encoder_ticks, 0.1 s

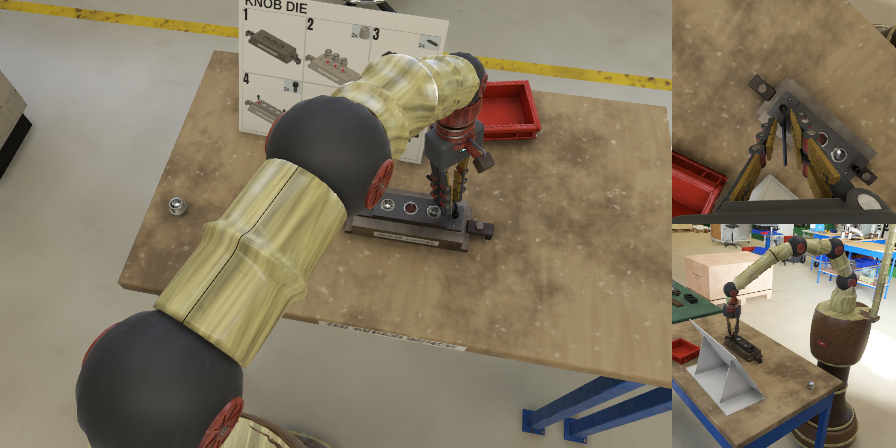R joints 24 33 44 51 -11 56 -57, 640 -324 92, -13 -12 -98, -63 78 -1, 22. Torso joints 310. Base. Camera 89 -196 968, 47 8 -88, 13 -99 -2
2325,2427,2544,2627,1920,2689,1403,22,310,0,0,2048

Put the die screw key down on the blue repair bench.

2325,2427,2543,2627,1921,2690,1403,0,310,0,0,2048
